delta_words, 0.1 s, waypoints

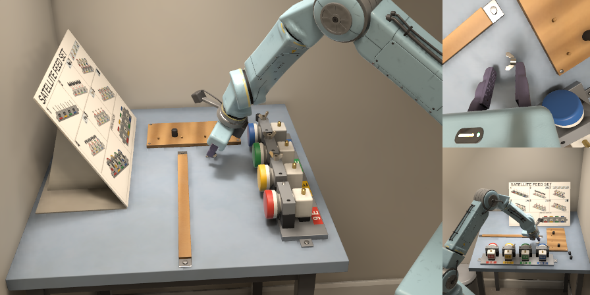R -15 649 1166, -36 88 31, 32 -19 93, 32. Base. Camera 692, 0 49 87, 100 1 0

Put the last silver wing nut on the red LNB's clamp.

R left 6 up 2 near 2 tipaway 3 ccw 8 tipright 8 open 8 B500500500
